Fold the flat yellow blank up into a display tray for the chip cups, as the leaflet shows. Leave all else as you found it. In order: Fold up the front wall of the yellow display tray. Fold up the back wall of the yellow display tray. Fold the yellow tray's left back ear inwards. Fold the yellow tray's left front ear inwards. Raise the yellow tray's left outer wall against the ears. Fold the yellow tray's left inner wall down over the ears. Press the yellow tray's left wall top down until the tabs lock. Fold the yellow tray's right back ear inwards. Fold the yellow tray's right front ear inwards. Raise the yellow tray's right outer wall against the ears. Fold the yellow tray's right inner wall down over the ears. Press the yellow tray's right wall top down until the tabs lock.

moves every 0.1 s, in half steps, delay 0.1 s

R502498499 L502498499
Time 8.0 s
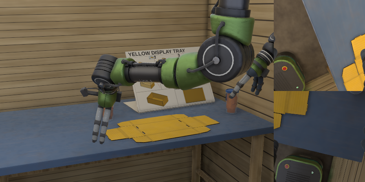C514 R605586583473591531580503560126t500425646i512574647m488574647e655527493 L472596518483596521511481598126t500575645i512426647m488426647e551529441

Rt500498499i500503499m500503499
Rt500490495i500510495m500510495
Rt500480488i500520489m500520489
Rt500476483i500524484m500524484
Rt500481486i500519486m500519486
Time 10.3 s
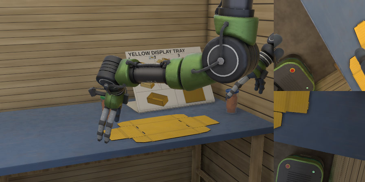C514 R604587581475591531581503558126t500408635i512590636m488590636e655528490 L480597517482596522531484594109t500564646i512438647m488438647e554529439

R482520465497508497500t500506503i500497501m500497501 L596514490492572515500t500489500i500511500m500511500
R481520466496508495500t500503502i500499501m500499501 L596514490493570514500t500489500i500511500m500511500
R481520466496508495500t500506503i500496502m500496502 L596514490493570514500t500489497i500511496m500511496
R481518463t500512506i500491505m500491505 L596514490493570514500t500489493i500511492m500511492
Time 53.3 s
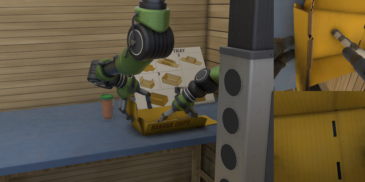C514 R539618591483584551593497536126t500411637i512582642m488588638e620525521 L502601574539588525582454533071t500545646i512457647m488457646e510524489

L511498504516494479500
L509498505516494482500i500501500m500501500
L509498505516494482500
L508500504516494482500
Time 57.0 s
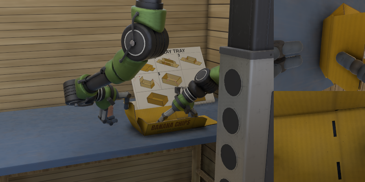C514 R539618591483584551593497536126t500411637i512582642m488588638e620525521 L486601566542573554573438529045t500532629i512470630m488469630e507524488

L568500519519486492500t500501501
L561508517516486500500
L553522514510488510500
L546532509506488521500
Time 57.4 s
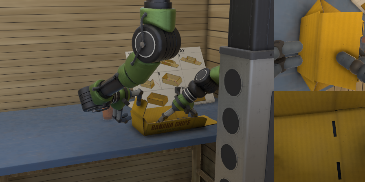C514 R539618591483584551593497536126t500411637i512582642m488588638e620525521 L498599569541564565567431527046t500532629i512470630m488469630e514525482

L538540508498492530500
L530538509492496535500
L519528508492498528500t500499500
hold
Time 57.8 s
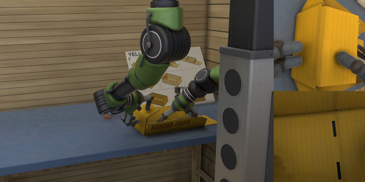C514 R539618591483584551593497536126t500411637i512582642m488588638e620525521 L504605571528569567575441530047t500534630i512470630m488469630e519524477

L501508502498500507500
Lt500499500
hold
hold
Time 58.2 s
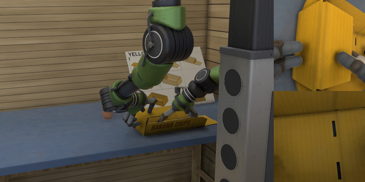C514 R539618591483584551593497536126t500411637i512582642m488588638e620525521 L505607571522572566579447531046t500533630i512470630m488469630e520524474

hold
R514492491490498488500t500502502i500502499m500496503
R519452492480496482500t500496497i500510494m500504498
R528432500478482482500t500489492i500517489m500513492 Lt500498500
R531424516483466488500t500487490i500518488m500516489
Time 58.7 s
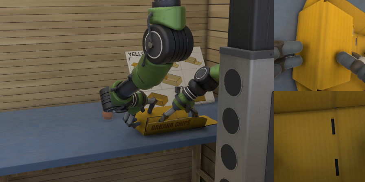C514 R541615590487588545592495538126t500409636i512587639m488588638e622525519 L505607571523572566579447531047t500533630i512470630m488469630e521524474

R537442524485448494500
R537454529487438497500
R533464530487434497500
R528470528487434497500t500499499 L500502500t500498500
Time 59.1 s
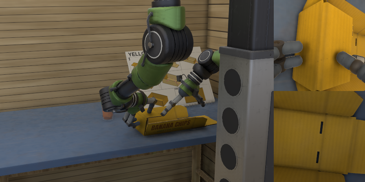C514 R547605593479592532577496563126t500398627i512602629m488602629e619525521 L505607571522572566579447531046t500532630i512470630m488469630e521524474

R520476518491434495500
R509482505496434493500
R496486493501434489500
R486488483504434486500
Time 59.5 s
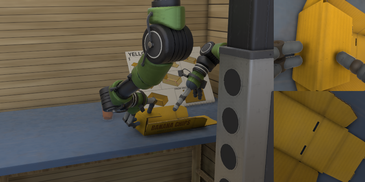C514 R550601596472594518548497588126t500397627i512602629m488602629e614525529 L505607571522572566579447531046t500532630i512470630m488469630e521524474

R480490475506434485500
R477492472509434485500
R474496472509434485500
R474500472509434485500
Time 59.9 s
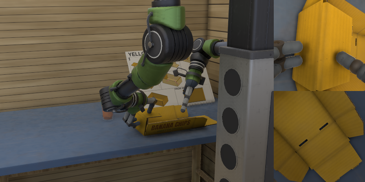C514 R547600593474596512516492598126t500397627i512602629m488602629e611524533 L505607571522572566579447531046t500532630i512470630m488469630e521524474

R474508475507438486500
R477520478505444488500
R479534484501454489500
R480546491496466493500
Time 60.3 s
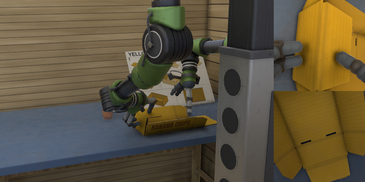C514 R543601589478597508479487597126t500397627i512602629m488602629e606523537 L505607571522572566579447531046t500532630i512470630m488469630e521524474

R482540507495480494500 Lt500498499
R485526520493490498500
R489516522492498496500
R496514514488500495500
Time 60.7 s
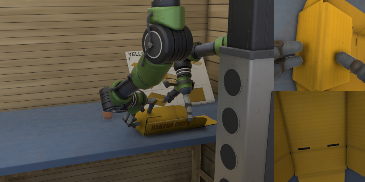C514 R539607589481598502463491593126t500397627i512602629m488602629e597520546 L505607572522572566579447531045t500532629i512470630m488469630e521524474

R498514504488500495500 Lt500499500
R500512500489500496500
R502506499493500498500
hold
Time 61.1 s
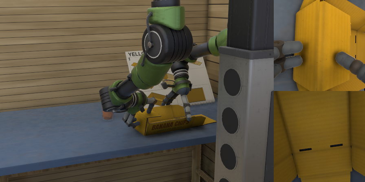C514 R539610590484598494463499593126t500397626i512602629m488604628e593518551 L505607572522572566579447531045t500531629i512470630m488469630e521524474

Rm500498501 Lt500500501
Rm500498502
Rm500498502
hold
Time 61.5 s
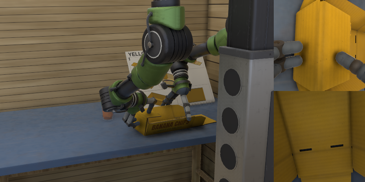C514 R539610590484598494463500593126t500397626i512602629m488603628e593518552 L505607572522572566579447531045t500532629i512470630m488469630e521524474

R502500496i500490505m500498501
R503500495i500486508
R505496491t500504503i500499500m500496503
R505496488t500505504i500505497
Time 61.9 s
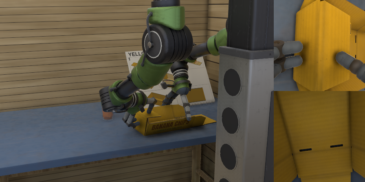C514 R539609590484598494463499593126t500397627i512596632m488601630e593518551 L505607572522572566579447531045t500532630i512470630m488469630e521524474

R505492488
R504490492t500505503i500499501m500497502 Lt500501500
R503490495i500495504
R502494496t500502502m500496503
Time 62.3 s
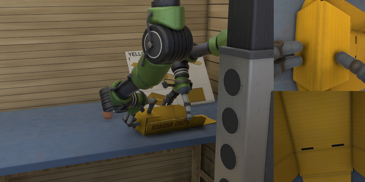C514 R539608589484599494463500593126t500402630i512600630m488600630e594519549 L505607571522572566579447531046t500532630i512470630m488469630e521524474

Rt500502501i500495503m500495503
Rm500495503
Rt500503502
Rt500504503i500497502m500496503 Lt500499500
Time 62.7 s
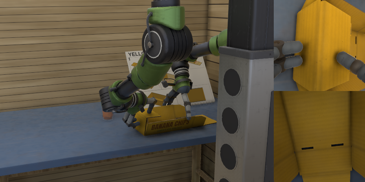C514 R539608589484598494463500593126t500404632i512596633m488597632e595519549 L505607572523572566579447531046t500533629i512470630m488469630e521524474

Rt500504503i500497502m500496503
hold
hold
hold
